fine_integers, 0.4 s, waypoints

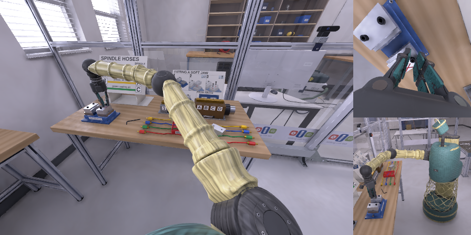R 988 -183 114, 0 0 -100, -25 -97 0, 18. Base. Head -42 34. Camera 116 -60 482, 62 -55 -56, -67 -74 0
98800,-18309,11421,31119,-3986,75,1759,0,0,0,-7335,5929

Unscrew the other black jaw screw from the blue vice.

98851,-18314,11335,26986,-15968,32,1768,10,2,0,-7330,5928
